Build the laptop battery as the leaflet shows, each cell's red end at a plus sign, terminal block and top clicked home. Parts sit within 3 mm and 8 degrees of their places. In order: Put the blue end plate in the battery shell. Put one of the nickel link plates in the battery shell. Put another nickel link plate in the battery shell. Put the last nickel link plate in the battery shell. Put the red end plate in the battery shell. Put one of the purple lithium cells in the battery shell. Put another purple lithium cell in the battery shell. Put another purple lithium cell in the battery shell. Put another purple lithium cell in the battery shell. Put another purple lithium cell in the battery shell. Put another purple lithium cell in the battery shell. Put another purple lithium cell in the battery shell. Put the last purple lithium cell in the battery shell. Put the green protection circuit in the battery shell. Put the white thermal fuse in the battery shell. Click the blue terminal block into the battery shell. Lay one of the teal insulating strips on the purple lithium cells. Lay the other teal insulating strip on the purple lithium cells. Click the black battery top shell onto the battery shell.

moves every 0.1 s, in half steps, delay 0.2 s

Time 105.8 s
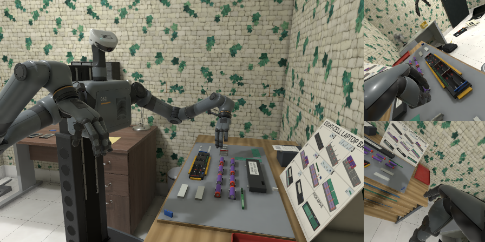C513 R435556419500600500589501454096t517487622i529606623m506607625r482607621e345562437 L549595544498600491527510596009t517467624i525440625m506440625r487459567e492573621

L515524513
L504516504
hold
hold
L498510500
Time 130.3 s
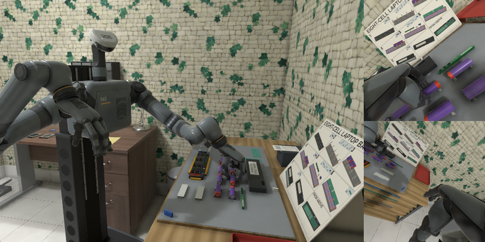C513 R435556419500600500589501454096t517487622i529606623m506607625r482607621e345562437 L549606476500600500402499521016t517469624i525437624m506437625r487460566e492574564

Lt500495499i500501500m500504499
Lt501489497i500502499m500506498r500500498
Lt501488497r500500497
Lt501492498m500505498
Li500503499r500500498
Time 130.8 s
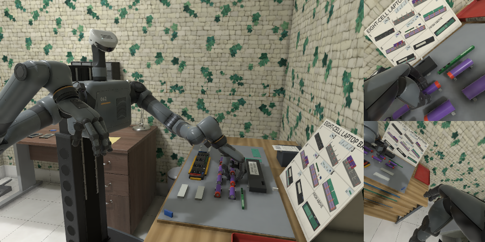C513 R435556419500600500589501454096t517487622i529606623m506607625r482607621e345562437 L549606476499600500402499521014t517468623i525437625m506438625r487460564e491574564

Lt501492498i500504499m500506498r500499498
Lt501491498i500505499
Lt501490497m500507498r500499498
hold
Lt501488497i500506498m500508498r500500498
Lt501487496m500508497
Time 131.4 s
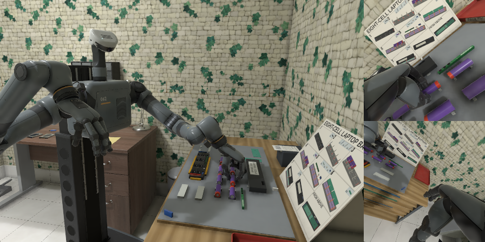C513 R435556419500600500589501454096t517487622i529606623m506607625r482607621e345562437 L549606476500600500402499521013t517468623i525438625m506438625r487458561e492574564

hold
L498500500t502485495i499507497m500509496r500500499
L498492500
L498480502t502483494i499509497m500510496r500499498
L498462508
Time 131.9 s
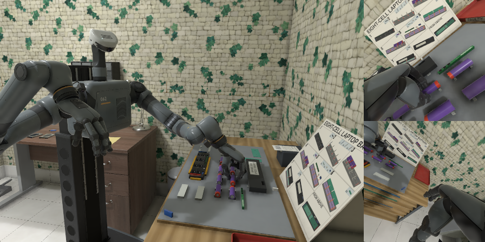C513 R435556419499600500589501454096t517487622i529606623m506607625r482607621e345562437 L549606476499600500402499521013t517467623i525438624m506438625r487459560e492574564

L495450518t502481494i499510497m500511496
L488456543
L480466571t502480493r500500499
L473474596e505532584
L468480612
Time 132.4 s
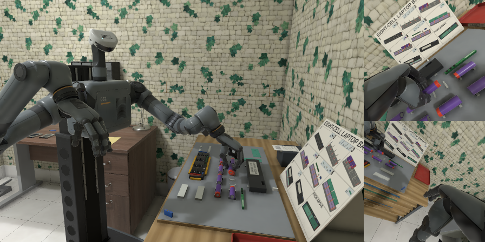C513 R435556418499600501589501454096t517487622i529606623m506607625r482607621e345562437 L545595487500600500402500521012t517467623i525438624m506438625r487458558e493576572

L465488620
L461494622
L460500618
L464506616
L468510608
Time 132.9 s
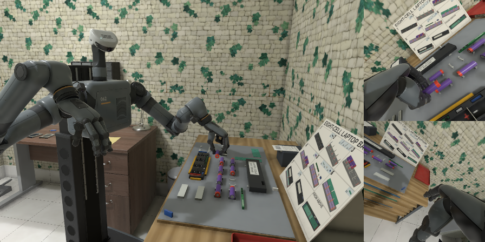C513 R435556419500600501589501454096t517487622i529606623m506607625r482607621e345562437 L537592517500600499402500521012t517467623i525438624m506438625r487458557e489586599

L471514596e457512587
L474518578e458508574
L479522561e461506558
L488524539
L495524520
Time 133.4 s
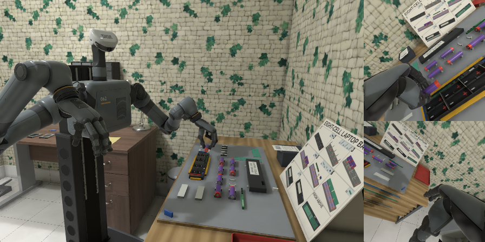C513 R435556419499600501589501454096t517487622i529606623m506607625r482607621e345562437 L529596541500600499402500521012t517467623i525438624m506438625r487458557e477590621

L498516508
L500506502500498500500
hold
hold
hold
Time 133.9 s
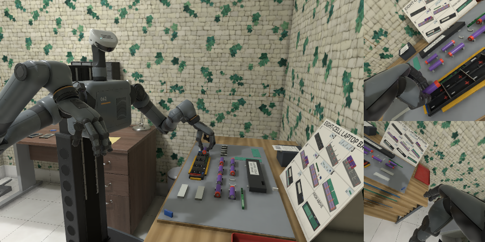C513 R435556419499600500589501454096t517487622i529606623m506607625r482607621e345562437 L528600543499600500402500520012t517467623i525438624m506438625r487458557e474591624

L498508500490502503500
L496514500480502505500
L498512502484502503500
L500510502
L500506506
L501504510502500500500
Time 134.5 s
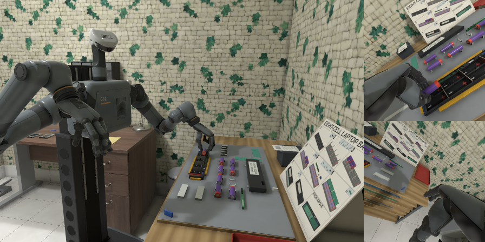C513 R435555419500600500589501454096t517487622i529606623m506607625r482607621e345562437 L528602543497599490402499522012t517467623i525438624m506438625r487458557e468593627

L500504506506500498500
L500504500510500497500
L500506498512500497500
L502506498512500497500
L500508498510500499500
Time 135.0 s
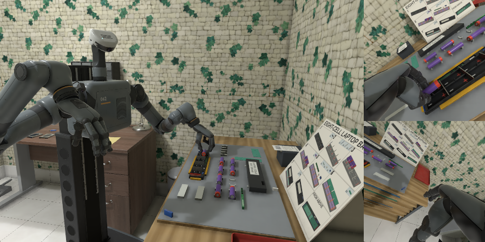C513 R435555419500600500589501454096t517487622i529606623m506607625r482607621e345562437 L528604544498600495402500522012t517467623i525438624m506438625r487458557e470592627

L500508496508500500500t501485495i499508497m500509496
L498508498t500495499i500503499m500503499
Lt500501500i500499500m500499500
Lt500501500i500498500m500498500
L498504500t500501499i500497500m500497500
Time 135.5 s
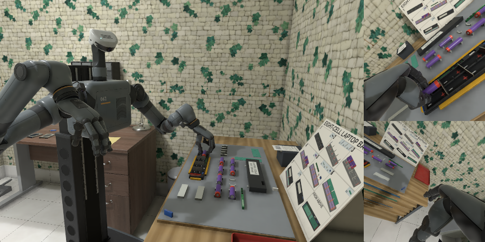C513 R435556419500600500589501454096t517487622i529606623m506607625r482607621e345562437 L528605544500600502402500522014t517469624i525438624m506438624r487458557e472591625

L500498500t500501500i500497500m500496501
L500492500t500503500i500497500m500495501
L500484500t500503500i500499500m500495501r500500501
L500478500m500498500r500501505
L500482498r500502506
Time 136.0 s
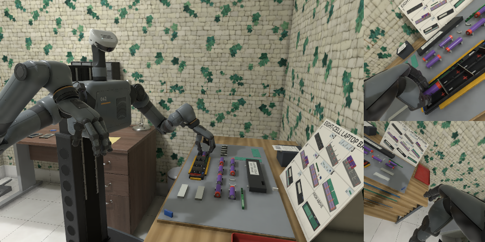C513 R435556419499600500589501454096t517487622i529606623m506607625r482607621e345562437 L528604544499600502402499522020t517471624i525434624m506434625r487458557e472591625

L500492498r500502507
Lr500501505
Li500499501m500501500
Lr500500502
hold
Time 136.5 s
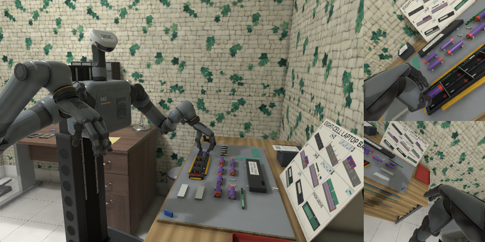C513 R435556419499600500589501454096t517487622i529606623m506607625r482607621e345562437 L528601544499600502402499522022t517472623i525433625m506433625r487460566e473591624

L500498500t500504501i500497500m500497500
L504490496
L509482489t500503500
L521478475
L534480460498498500500
L547486443
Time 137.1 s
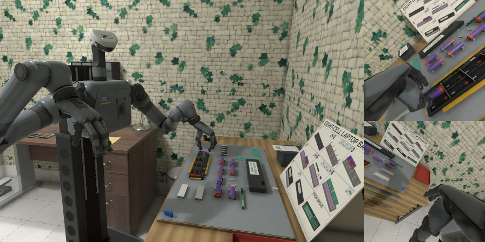C513 R435555419500600500589501454096t517487622i529606623m506607625r482607621e345562437 L530598542499600502402499522029t517476624i526430625m506430625r487460567e477590620

L555492435e547480441
L553500437498498500500e539480448
L545508445
L532516464498500498500
L519520479
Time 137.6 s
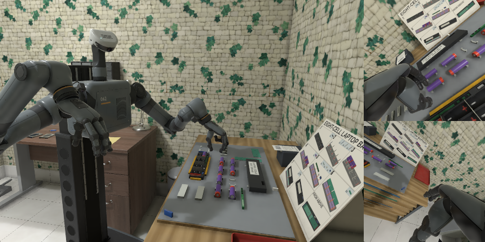C513 R435556419499600500589501454096t517487622i529606623m506607625r482607621e345562437 L543596526498600501402498520029t517476623i526430625m506430625r487460567e488586605

L508514492498500498500
L502506498
hold
hold
hold
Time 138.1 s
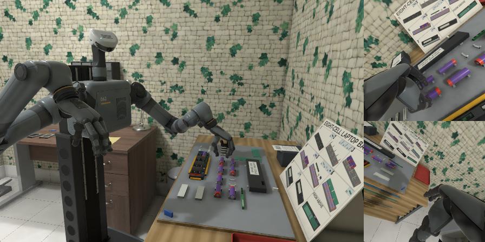C513 R435556419499600500589501454096t517487622i529606623m506607625r482607621e345562437 L546600522499600500402499521029t517476623i526430625m506430625r487460567e488586603

L500506502
L498512502
L498520500
L500524500t500497500i500504500m500503500
L500524500t500495500i499506500m500506500
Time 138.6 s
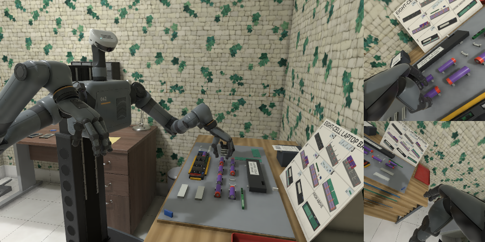C513 R435556419500600500589501454096t517487622i529606623m506607625r482607621e345562437 L546603522499600500402499521029t517476623i526430625m506430625r487460567e487587604

L500520500t500495500
L500512500t500496500i499506500m500506500
Lt500496500i499506500m500506500
Li499506500m500506500
Lt500500499i500502499m500501499
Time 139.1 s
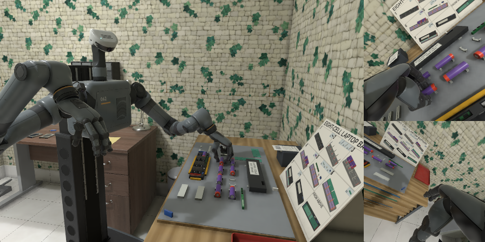C513 R435556419499600500589501454096t517487622i529606623m506607625r482607621e345562437 L546606522499600500402499521015t517470624i525438625m506438625r487460567e486588605

Lt501492498i500505498m500504498r500500499
Lt502484495i499508497m500507496r500500497
Lt502479493i499511496m500510495
Lr500500497
Li499512496m500510496r500500497
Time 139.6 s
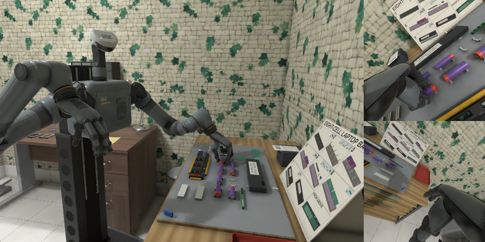C513 R435556419499600500589501454096t517487622i529606623m506607625r482607621e345562437 L546607522499600500402499521013t517469623i525439625m506439624r487460564e486588605

L500492500t502481494r500500497
L498482500r500500497
L498468502r500500497
L494460504
L477462517500500496500i499511496r500499498
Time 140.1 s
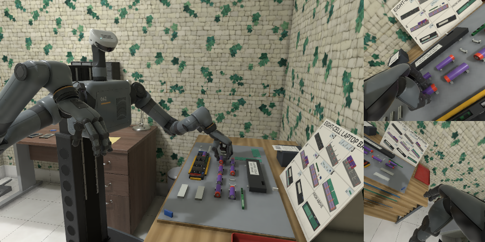C513 R435556419499600500589501454096t517487622i529606623m506607625r482607621e345562437 L546603522499600500402499521012t517469623i525440625m506440624r487460560e487587604

L458468532498500492500
L443478547497500488500
L435488554497500488500r500499498e462512566
L437496552497500488500
L441504547499500488500
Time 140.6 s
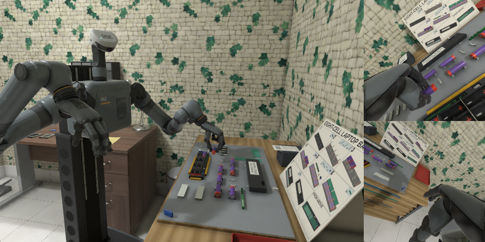C513 R435555419499600501589501454096t517487622i529606623m506607625r482607621e345562437 L533595533509600497403509520012t517469623i525440625m506440624r487458557e481589615

L450510539500500492500
L460514530500500494500
L473518520500500496500
L485520511500500498500
L494516506
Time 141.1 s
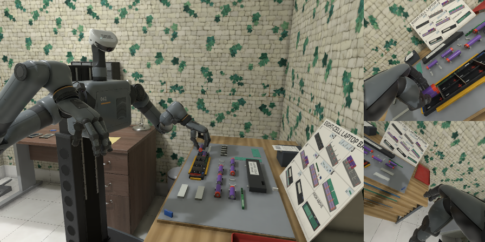C513 R435555419499600501589501454096t517487622i529606623m506607625r482607621e345562437 L522598541516599496403516520012t517469623i525440625m506440624r487458556e470591628

hold
L502502500
hold
L500500500
hold
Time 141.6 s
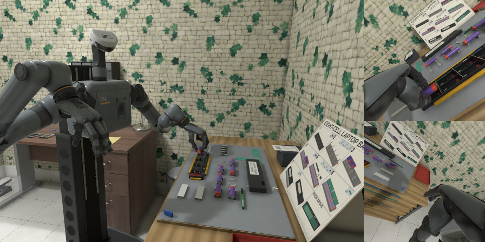C513 R435556419499600500589501454096t517487622i529606623m506607625r482607621e345562437 L522600542516599496403517520012t517469623i525440625m506440624r487458556e468592629

L500500500498500500500
L502506500488498503500
L502512500480496503500
L502512502486498503500
L500508504
L500506506
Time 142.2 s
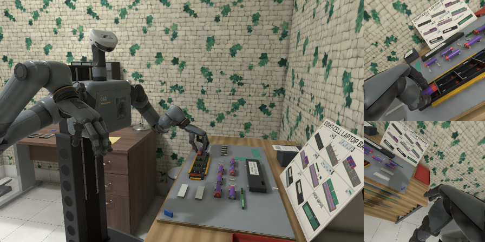C513 R435555419500600500589501454096t517487622i529606623m506607625r482607621e345562437 L522602542514598487403516517012t517469623i525440625m506440624r487458556e463593631

L502502508
L502504506506500498500
L500506502510500497500e516492499
L500508500512500497500
L500508500512500497500
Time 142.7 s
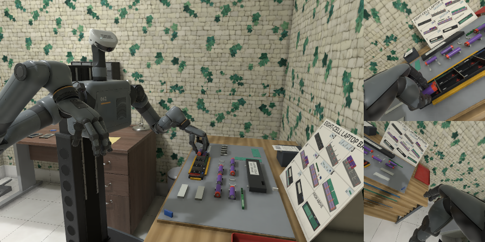C513 R435556418500600500589501454096t517487622i529606623m506607625r482607621e345562437 L522603543515598490403517518012t517469623i525440625m506440625r487458556e464592632

L500508500510500497500
L500508500508500500500t502485495i499508497m500507497r500499500
R502500502 L502508500t501495498i500502499m500502499
Lt500501500i500499500m500499500r500501500
Li500498500m500498500r500501500
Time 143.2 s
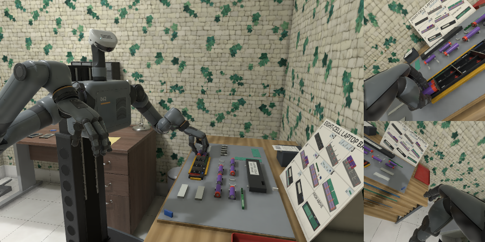C513 R435556419500600500589501454096t517487622i529606623m506607625r482607621e345562437 L522604542517598497403517519013t517470623i525441624m506440624r486457556e467592631

L502502502t500501500i500497501m500497501
L502498500t500501500i500496501m500496501
L502490500t500502500i501495501m500495501
L500482500t500501500i501494500m500495500
L500480500i501494500r500500502
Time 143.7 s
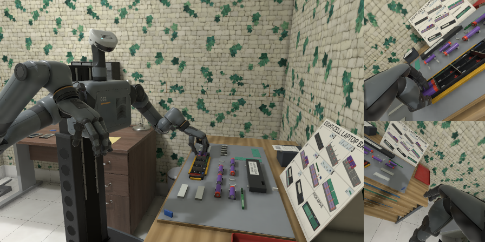C513 R435556419499600500589501454096t517487622i529606623m506607625r482607621e345562437 L522603542517599498403517519020t517473623i525437625m506436625r487458556e467592630

L500484500i500497500r500501505
Li500499500r500501505
L500498500i500501500r500501506
Lr500500506
hold
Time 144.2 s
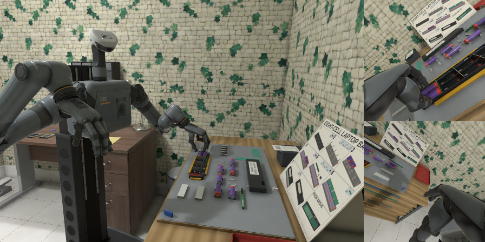C513 R435556419499600500589501454096t517487622i529606623m506607625r482607621e345562437 L522600542517599498403517519023t517473623i525433625m506433624r487460563e468592629

Lr500500503
L500498500t500503500i500497500m500497500
L502488496
L507478490502500502500
L521474475
